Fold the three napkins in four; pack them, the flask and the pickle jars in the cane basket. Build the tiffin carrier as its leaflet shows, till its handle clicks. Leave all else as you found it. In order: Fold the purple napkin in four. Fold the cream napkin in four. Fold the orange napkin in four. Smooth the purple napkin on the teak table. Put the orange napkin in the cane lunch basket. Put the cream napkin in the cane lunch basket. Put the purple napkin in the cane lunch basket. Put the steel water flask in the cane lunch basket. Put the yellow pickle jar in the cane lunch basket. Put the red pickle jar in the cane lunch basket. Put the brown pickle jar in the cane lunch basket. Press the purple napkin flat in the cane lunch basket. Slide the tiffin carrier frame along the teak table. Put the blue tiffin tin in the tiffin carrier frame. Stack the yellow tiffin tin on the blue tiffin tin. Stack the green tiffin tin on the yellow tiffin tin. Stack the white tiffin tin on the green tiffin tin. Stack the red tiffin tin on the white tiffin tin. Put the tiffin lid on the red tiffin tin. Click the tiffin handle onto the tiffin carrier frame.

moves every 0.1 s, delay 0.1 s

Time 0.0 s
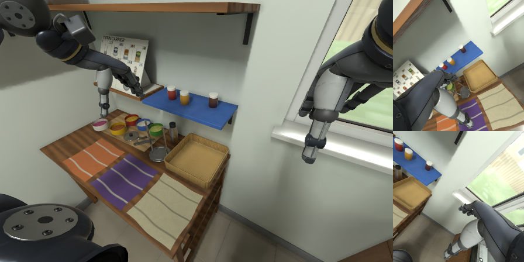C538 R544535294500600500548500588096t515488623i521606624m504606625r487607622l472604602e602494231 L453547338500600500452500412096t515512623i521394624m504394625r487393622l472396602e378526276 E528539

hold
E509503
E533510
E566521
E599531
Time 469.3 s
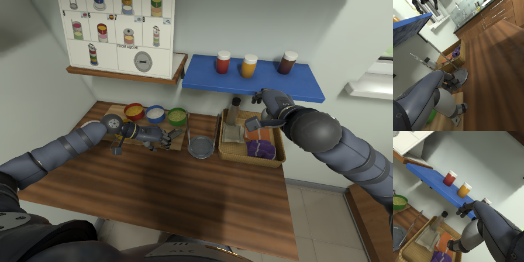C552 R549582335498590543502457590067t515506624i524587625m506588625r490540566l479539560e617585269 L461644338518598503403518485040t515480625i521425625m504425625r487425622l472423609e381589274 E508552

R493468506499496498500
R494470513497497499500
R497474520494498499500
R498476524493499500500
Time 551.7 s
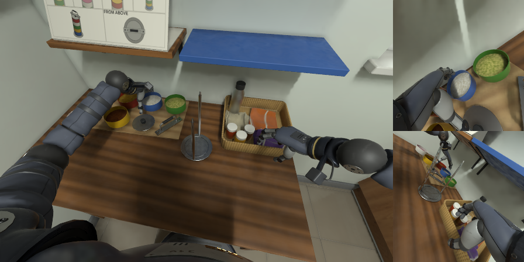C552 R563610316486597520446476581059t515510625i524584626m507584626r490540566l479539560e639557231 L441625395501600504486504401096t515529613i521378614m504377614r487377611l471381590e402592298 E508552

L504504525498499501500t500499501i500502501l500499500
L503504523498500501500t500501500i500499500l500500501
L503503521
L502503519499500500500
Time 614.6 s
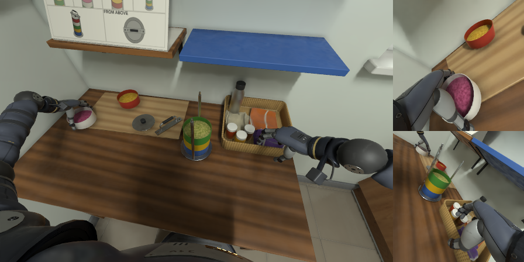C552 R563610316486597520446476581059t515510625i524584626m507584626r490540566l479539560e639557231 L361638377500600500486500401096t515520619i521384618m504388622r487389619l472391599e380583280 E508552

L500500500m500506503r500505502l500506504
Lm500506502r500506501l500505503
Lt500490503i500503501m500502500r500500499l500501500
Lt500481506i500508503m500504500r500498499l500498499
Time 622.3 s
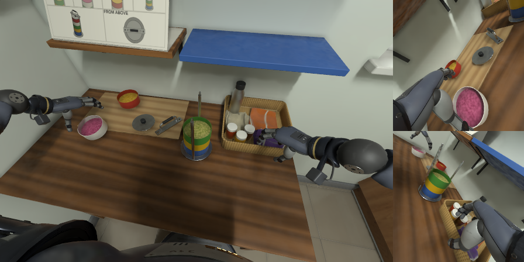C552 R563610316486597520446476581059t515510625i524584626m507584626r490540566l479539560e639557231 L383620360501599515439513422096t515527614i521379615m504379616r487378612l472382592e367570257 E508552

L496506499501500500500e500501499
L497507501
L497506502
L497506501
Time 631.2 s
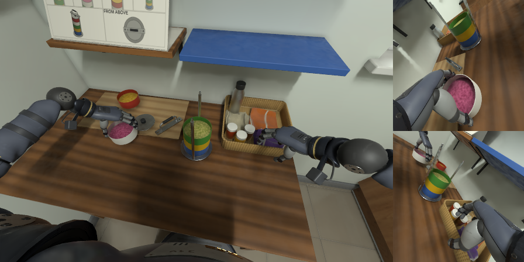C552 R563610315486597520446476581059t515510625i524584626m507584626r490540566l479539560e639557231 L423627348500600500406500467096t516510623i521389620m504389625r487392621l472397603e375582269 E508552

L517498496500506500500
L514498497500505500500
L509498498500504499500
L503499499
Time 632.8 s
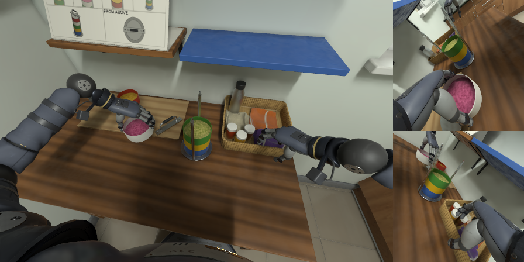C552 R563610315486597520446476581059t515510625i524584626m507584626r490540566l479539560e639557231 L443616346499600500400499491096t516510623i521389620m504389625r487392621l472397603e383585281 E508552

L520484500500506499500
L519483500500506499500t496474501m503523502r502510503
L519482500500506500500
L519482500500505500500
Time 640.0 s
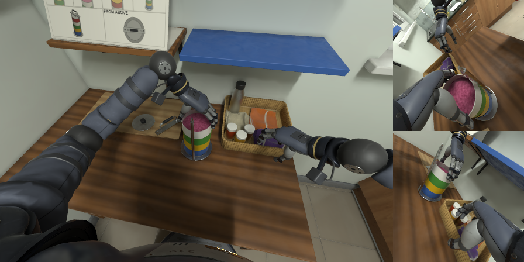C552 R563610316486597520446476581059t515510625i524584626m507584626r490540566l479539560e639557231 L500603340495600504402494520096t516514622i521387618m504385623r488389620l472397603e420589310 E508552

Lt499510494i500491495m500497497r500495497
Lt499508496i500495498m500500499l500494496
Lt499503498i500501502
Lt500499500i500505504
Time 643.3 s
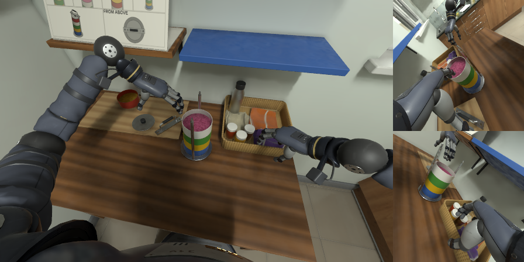C552 R563610315486597520446476580059t515510625i524584626m507584626r490540566l479539560e639557231 L465596347500600500400500505096t515526615i521379615m504379616r487379612l472384593e396584298 E508552

L466509507500487500500
L469511509500486501500
L472512510500485501500
L474514510500485500500
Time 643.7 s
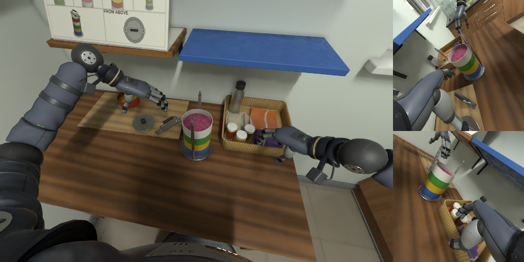C552 R563610316486597520446476580059t515510625i524584626m507584626r490540566l479539560e639557231 L452599350500600500401500488096t515526614i521379615m504378616r487378612l471382591e389584291 E508552

L475515510500485500500
L475515510500485500500
L474514510500484500500
L474515510500484501500
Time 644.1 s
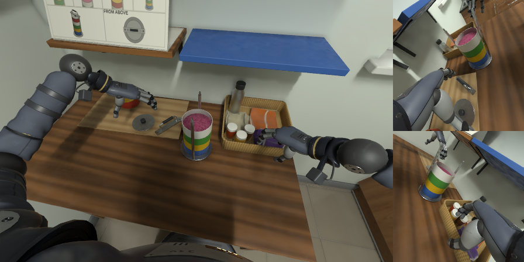C552 R563610316486597520446476581059t515510625i524584626m507584626r490540566l479539560e639557231 L440606355500600499407500463096t515526614i521379615m504378616r487378612l471382591e382583282 E508552

L474515510500485501500
L474515511501485500500
L475514512501484500500
L477514512500484500500
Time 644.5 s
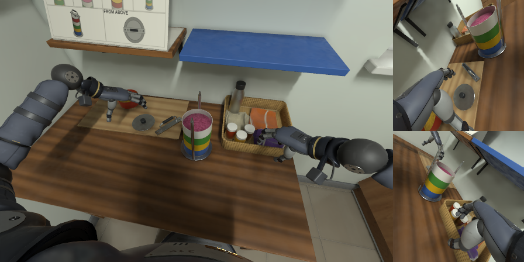C552 R563610316486597520446476581059t515510625i524584626m507584626r490540566l479539560e639557231 L428613360500600500419500442096t515526614i521379615m504378616r487378612l471382591e379583277 E508552

L481512515500485500500
L484511518500485501500
L487510519500485501500
L487510519500485500500
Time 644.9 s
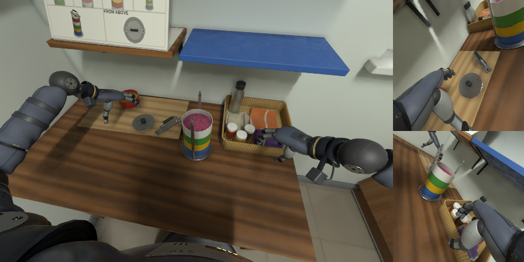C552 R563610316486597520446476580059t515510625i524584626m507584626r490540566l479539560e639557231 L421618366500600499432500426096t515526614i521379615m504378616r487378612l471382591e379583276 E508552

L487510519501486500500
L487509518501486500500
L487509518500486501500
L488509518500486501500
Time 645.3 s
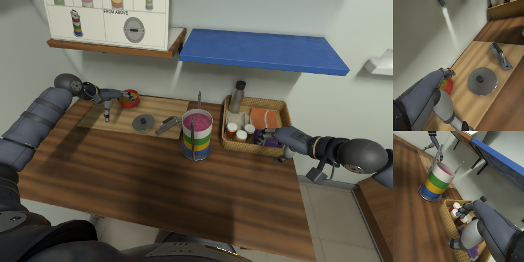C552 R563610316486597520446476581059t515510625i524584626m507584626r490540566l479539560e639557231 L414622375500600500453500412096t515526614i521379615m504378616r487378612l471382591e383586280 E508552

L489508519501486500500
L490507520501487500500
L494505524500488501500
L497502529500489501500
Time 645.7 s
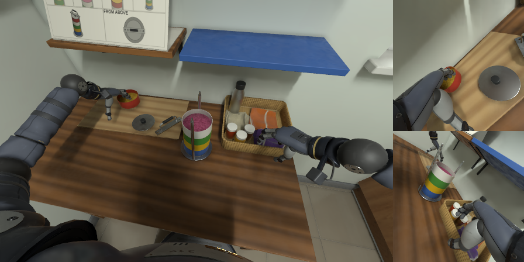C552 R563610316486597520446476580059t515510625i524584626m507584626r490540566l479539560e639557231 L410626384500600500472500404096t515526614i521379615m504378616r487378612l471382591e387588286 E508552

L499501531500490500500
L500501531501491500500
L500501529501491501500
L499500527500491501500
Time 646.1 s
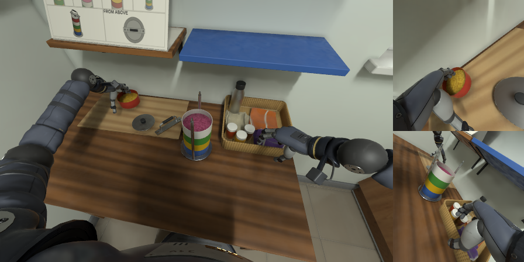C552 R563610315486597520446476581059t515510625i524584626m507584626r490540566l479539560e639557231 L409627397500600499486500401096t515526614i521379615m504378616r487378612l471382591e397587297 E508552

L499500526500491500500
L500501525501492500500
L500501523501493501500
L499500520501493501500
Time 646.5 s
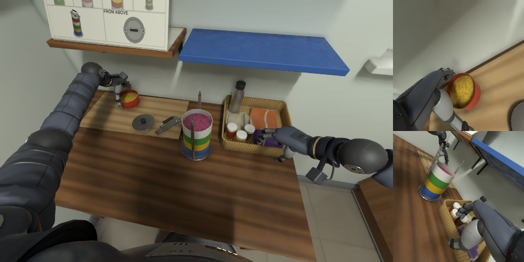C552 R563610315486597520446476581059t515510625i524584626m507584626r490540566l479539560e639557231 L409627409500600499499499400096t515526614i521379615m504378616r487378612l471382591e407583306 E508552

L499500512
L500500504500499500500
hold
L500499500
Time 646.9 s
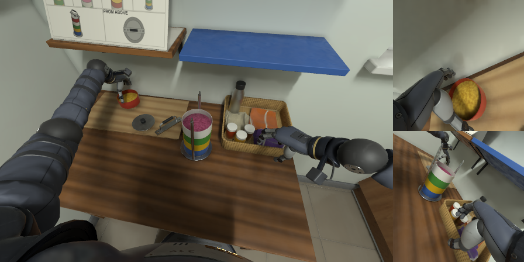C552 R563610315486597520446476581059t515510625i524584626m507584626r490540566l479539560e639557231 L408627413500600499504499400096t515526614i521379615m504378616r487378612l471382591e410581309 E508552

hold
L500502500
L501505501t500501500m500501500
L501508501
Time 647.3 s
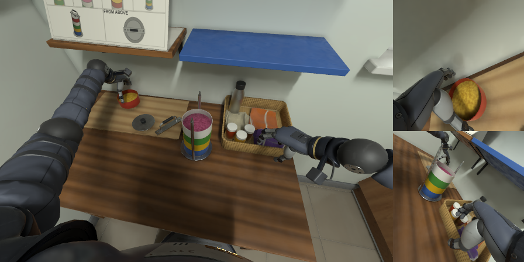C552 R563610316486597520446476581059t515510625i524584626m507584626r490540566l479539560e639557231 L409628413500600500504500400096t515526614i521379615m504378616r487378612l471382591e411581310 E508552

L501508501501500500500t500500501i500502501r500502501l500501501
L501509501t500499501m500501501
L500509501t500498501m500499500r500502501l500502502
L500509500t500494503i500503502m500502501
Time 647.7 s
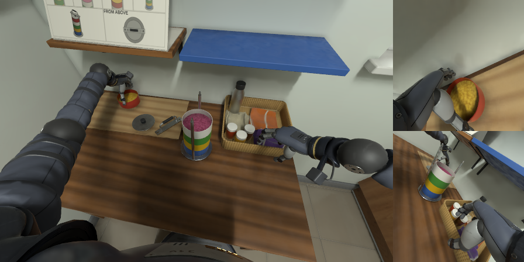C552 R563610316486597520446476581059t515510625i524584626m507584626r490540566l479539560e639557231 L409632414500600500504500400096t515526615i521381616m504379617r487380613l471383592e412582310 E508552

L500508500t500498501i500502501m500503502r500502501l500502502
L500508500t500493503i500504502m500503501
L500506500t500501499i500499500m500501501
L500504499t500495502i500503502m500502500
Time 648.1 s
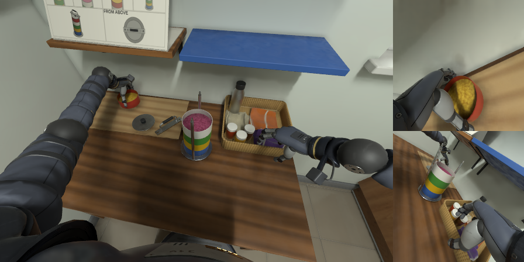C552 R563610315486597520446476581059t515510625i524584626m507584626r490540566l479539560e639557231 L409635414500600500504500400096t515521618i521384618m504382618r488382614l471385594e413583310 E508552

Lt500503499i500499500m500500501
hold
Lm500499500
Lt500496502i500505503m500505503r500504503l500505504
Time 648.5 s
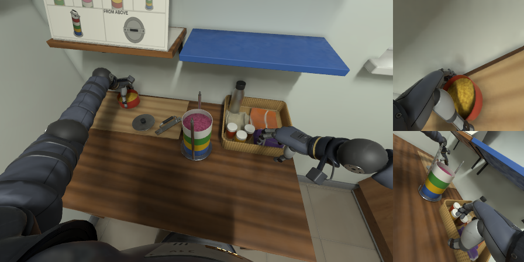C552 R563610316486597520446476581059t515510625i524584626m507584626r490540566l479539560e639557231 L409636414500600500504500400096t515523617i521383618m504382619r488382614l472385594e413583310 E508552

hold
Li500506503m500505503r500504503l500505504
Li500505503m500505503r500505503l500504503
Lt500499501i501500500m500505503r500505503l500504503
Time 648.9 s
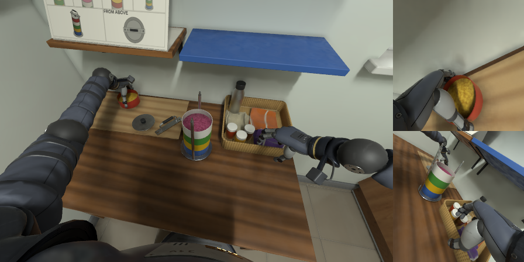C552 R563610315486597520446476581059t515510625i524584626m507584626r490540566l479539560e639557231 L409636414500600501504501400096t515519619i521388621m504387622r488386617l471390599e413583310 E508552

Lt500504498i500499500m500505503r500505503l501507505
L500500500m500505502r500505503
Lm500505501r500505502
Lm500505501r500505501
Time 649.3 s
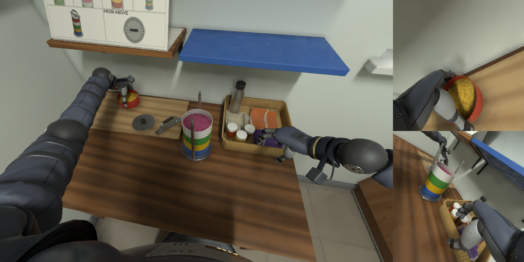C552 R563610315486597520446476581059t515510625i524584626m507584626r490540566l479539560e639557231 L409636414500600501504501400096t515522618i521388621m504394625r488393622l472398603e413583310 E508552

Lm500501501r500505500
Lt500487505i500510504m500504501l500501501
Lt501472507i500518505m500508501
Lt501461507i499524506m500512501
Lm500514501
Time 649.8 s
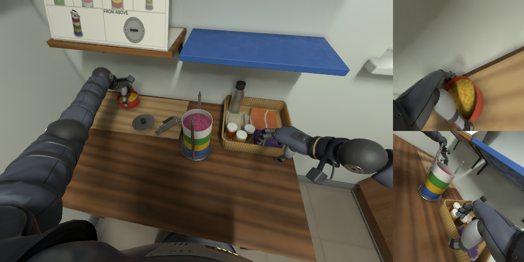C552 R563610316486597520446476580059t515510625i524584626m507584626r490540566l479539560e639557231 L409635414500600501504501400096t515515621i521391623m504395626r488398622l472399604e413583310 E508552

Lt500465503i499525506m500518500r500503500l500501500
Lt500466503
Li499526506m500519500r500507501
hold
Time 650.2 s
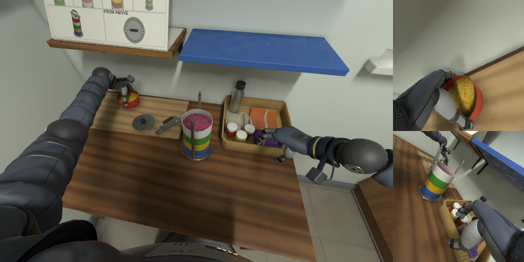C552 R563610316486597520446476580059t515510625i524584626m507584626r490540566l479539560e639557231 L409635414500600500504500400096t516514621i521390622m504394625r487398621l473403606e413583310 E508552

hold
Lt498467503i500528506
hold
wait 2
Lt497467502i499527506
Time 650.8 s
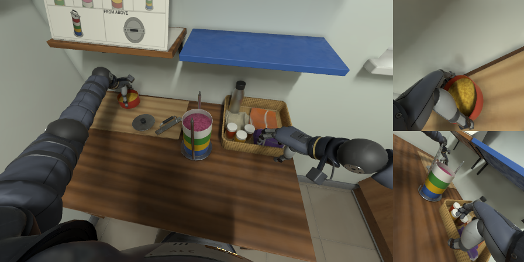C552 R563610316486597520446476580059t515510625i524584626m507584626r490540566l479539560e639557231 L409635414500600500504500400096t516514622i521390622m504394625r487399621l473404606e413583310 E508552

hold
Lt496468502r501507501
hold
L499501500t495470502i499529507m502523501r502508501
L499495499
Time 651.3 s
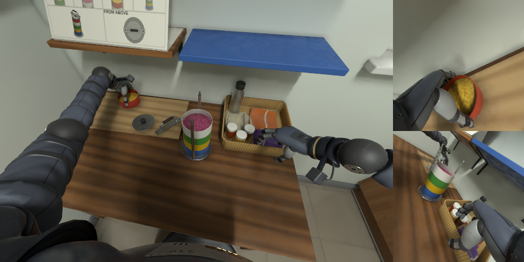C552 R563610316486597520446476580059t515510625i524584626m507584626r490540566l479539560e639557231 L409635414500600501504501400096t517512622i522390622m503393625r486398621l473404606e412583310 E508552

L499491495500501501500
L498489490500502501500t494472502i497528506r503509502
L497489485500504500500
L497491482500506500500
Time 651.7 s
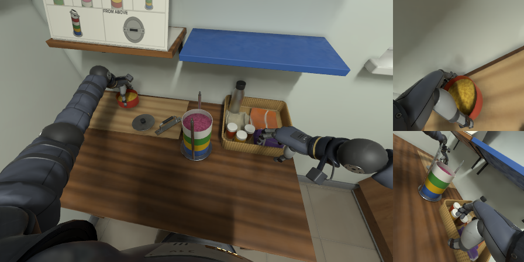C552 R563610315486597520446476581059t515510625i524584626m507584626r490540566l479539560e639557231 L409632410500600501501501400096t515513622i524390623m504393625r486398622l473404606e407585305 E508552

L497494481500507500500t495471502i496528506r503507501
L497497480500508500500e479504482
L497498479500509500500
L497498478500509500500
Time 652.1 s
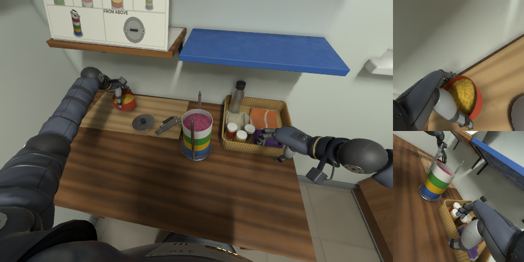C552 R563610315486597520446476581059t515510625i524584626m507584626r490540566l479539560e639557231 L407630402499600501490501400096t515514622i524390623m504393625r486397622l473403606e398587297 E508552

L497498477500509500500t495472502i495528506r504508501
L497498476500510500500
L497498476499511499500
L496498476499511499500
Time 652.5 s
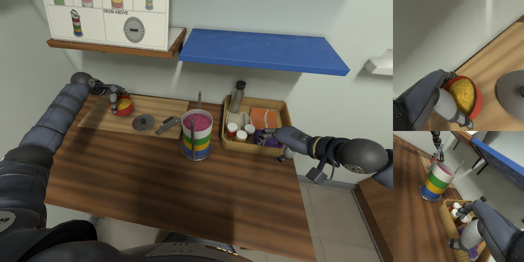C552 R563610315486597520446476581059t515510625i524584626m507584626r490540566l479539560e639557231 L406630392499600501476501403096t515514622i523390623m504393625r487397622l473403606e390588289 E508552

L496498476500510500500
L497498475500510500500t496473502i494529506
L498498476500511500500
L500498478500511500500
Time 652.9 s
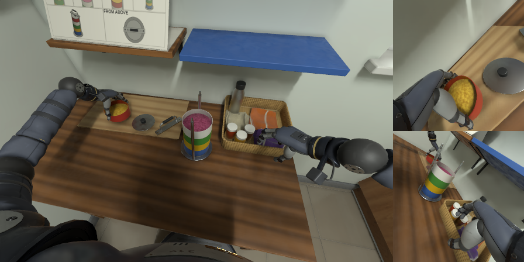C552 R563610315486597520446476581059t515510625i524584626m507584626r490540566l479539560e639557231 L404629381499600501460501408096t515514622i522390623m503393625r487397622l473403606e384587280 E508552

L504498480499511500500
L506498482499511500500
L507498483500510500500m503524501r504509502
L507498483500510500500
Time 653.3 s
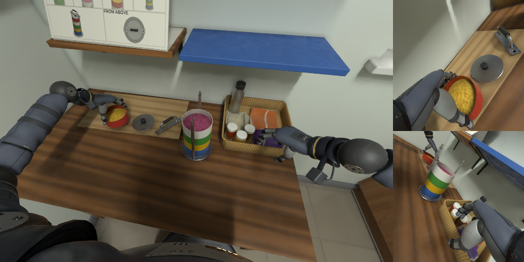C552 R563610315486597520446476581059t515510625i524584626m507584626r490540566l479539560e639557231 L406629373499600501446500416096t515514622i522390622m503393625r487397622l473403606e380586275 E508552

L507498484500511500500
L506499484499510500500
L506498484499510500500
L507498485500510500500
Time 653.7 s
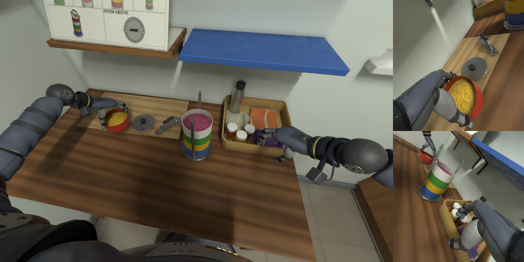C552 R563610315486597520446476581059t515510625i524584626m507584626r490540566l479539560e639557231 L409628367499600501435500424096t515514622i522390622m504393625r488397622l473403606e378585272 E508552

L507498485500509500500
L506498485500509500500
L505498486500509500500
L505498487500508500500
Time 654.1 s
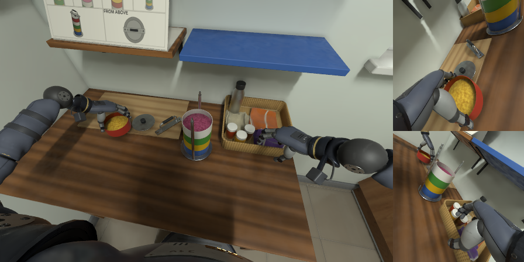C552 R563610315486597520446476581059t515510625i524584626m507584626r490540566l479539560e639557231 L411628360499600501424500434096t515514622i522390622m504393625r488397622l473403606e376583269 E508552

L505498488499508500500t497472503r503508501l499498499
L505498488499508500500
L505499489500507500500
L504499490500506500500
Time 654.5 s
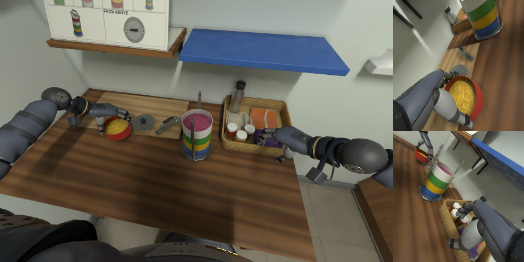C552 R563610315486597520446476581059t515510625i524584626m507584626r490540566l479539560e639557231 L414628354499600500416500446096t516515622i521390623m504393625r488397622l473403606e374582267 E508552

L503498493500504499500
hold
L501499499500501500500
hold
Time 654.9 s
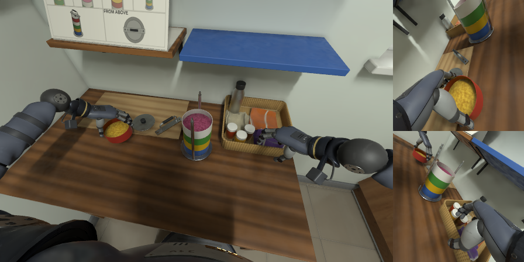C552 R563610315486597520446476581059t515510625i524584626m507584626r490540566l479539560e639557231 L415627352500600501414500450096t516515622i521390623m504393625r488397622l473403606e374582266 E508552

hold
L506496498500502500500
L512492497500504500500
L515489496500506500500
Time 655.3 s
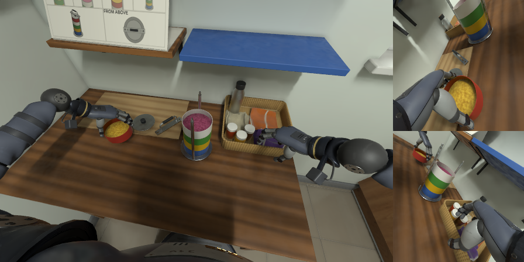C552 R563610315486597520446476581059t515510625i524584626m507584626r490540566l479539560e640557231 L417627351500600501412500452096t516515622i521390623m504393625r488397622l473402606e374582267 E508552

L516488496500507500500
L518488496499508500500t495471502m503524501r504507501
L520487496499508500500
L521486495500508500500
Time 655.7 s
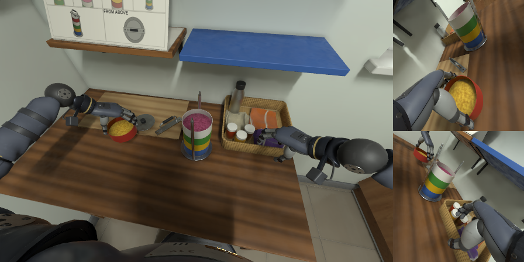C552 R563610315486597520446476581059t515510625i524584626m507584626r490540566l479539560e639557231 L424622350500600500408500462096t516514622i521390622m504393625r488397622l472402606e376583270 E508552

L521486495500508500500
L522486495500509500500
L523484495500509499500
L522482496500509499500
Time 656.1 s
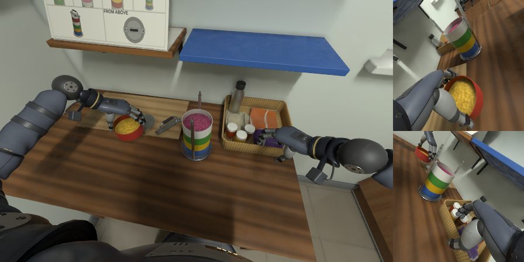C552 R563610315486597520446476581059t515510625i524584626m507584626r490540566l479539560e639557231 L433616348499600500403499474096t516514622i521390622m504393626r488397622l472402606e379584275 E508552

L521480497500508500500
L520479498500508500500
L520478499500507500500
L520478500500507500500
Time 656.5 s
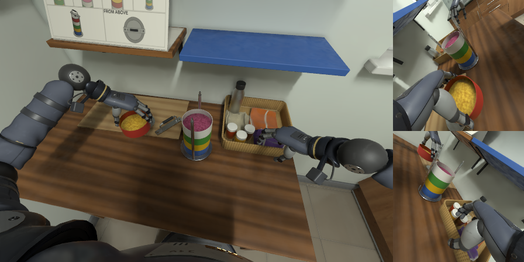C552 R563610315486597520446476581059t515510625i524584626m507584626r490540566l479539560e639557231 L442608347500600500401500487096t516514622i521390622m504393626r488397622l472402606e383584283 E508552

L520478499500507499500
L520478499500507499500
L520478499500507500500
L520478499500507500500
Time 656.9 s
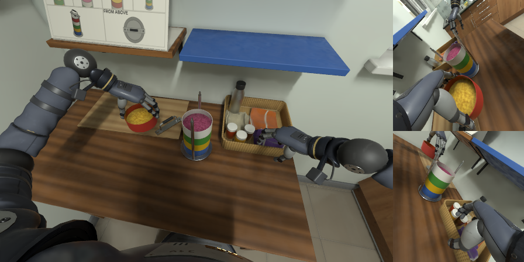C552 R563610315486597520446476581059t515510625i524584626m507584626r490540566l479539560e639557231 L451598346500600500400500497096t516514622i521390622m504393626r488397622l472402606e389583291 E508552

L519479499499507500500
L519481499500507500500
L519483500500506500500
L520487500500505499500
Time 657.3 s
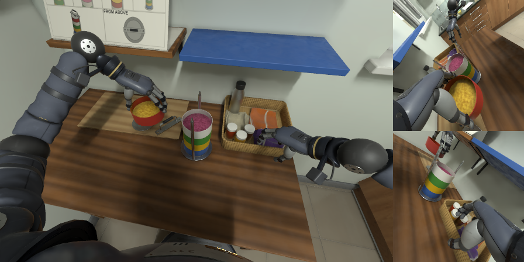C552 R563610315486597520446476581059t515510625i524584626m507584626r490540566l479539560e639557231 L460590346500600500400500508096t516514622i521390622m504393626r488397622l472402606e396581299 E508552

L522490500499505499500
L522492500499505499500
L520493500500505499500
L517494499500504500500
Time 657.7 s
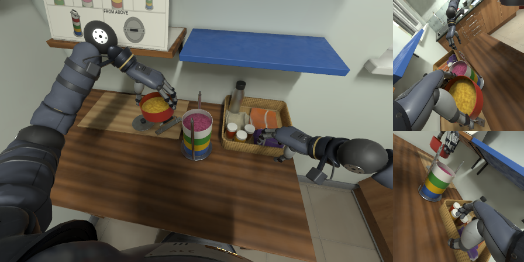C552 R563610315486597520446476581059t515510625i524584626m507584626r490540566l479539560e639557231 L469586346501600499401501515096t516514622i521390622m504393626r488397622l472402606e403581305 E508552

L515494499500503500500
L509496500500502499500
hold
hold
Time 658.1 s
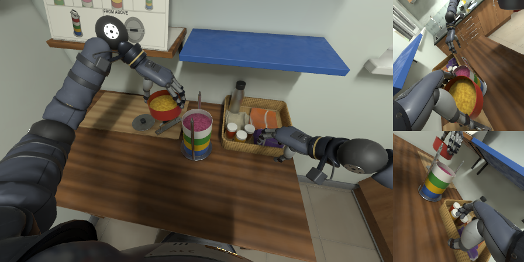C552 R563610315486597520446476581059t515510625i524584626m507584626r490540566l479539560e639557231 L474585346501600498402501520096t516514622i521390622m504393626r488397622l472402606e406580307 E508552

L500499499500500500500
hold
L505499499
L509499498
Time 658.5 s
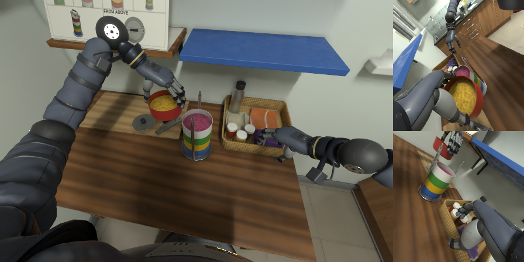C552 R563610315486597520446476581059t515510625i524584626m507584626r490540566l479539560e639557231 L474585346501600498402501519096t516514622i521390622m504393626r488397622l472402606e407580308 E508552

L512500497
L513500497500500501500
L514500497
L515500496i495530506m502523501r503508502
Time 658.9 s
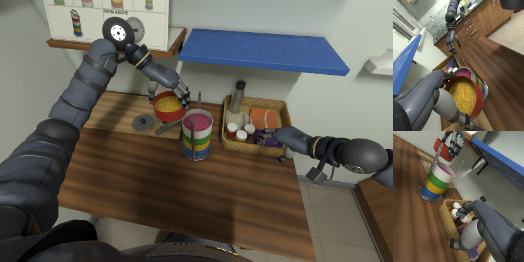C552 R563610315486597520446476581059t515510625i524584626m507584626r490540566l479539560e639557231 L479585345501600498402501520096t516514622i521390622m504393626r488397622l472402606e409581309 E508552

L516500496
L517500496
L517500496
L517500496
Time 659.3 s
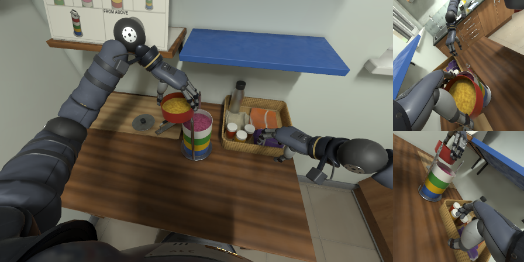C552 R563610315486597520446476581059t515510625i524584626m507584626r490540566l479539560e639557231 L487586343500600498402500520096t516514622i521390622m504393626r488396622l472402606e414581311 E508552

L517500496
L516500496
L516500496
L515500496
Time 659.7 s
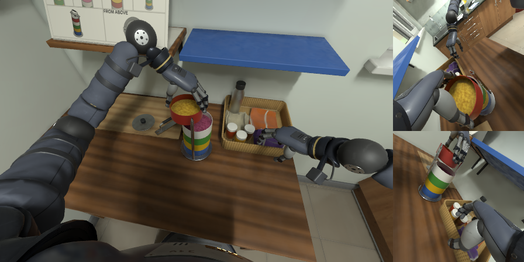C552 R563610315486597520446476581059t515510625i524584626m507584626r490540566l479539560e639557231 L493586342500600498402501520096t516514622i521390622m504393626r488396622l472402606e418582312 E508552

L515501496
L513501497
L510503498
L506504498
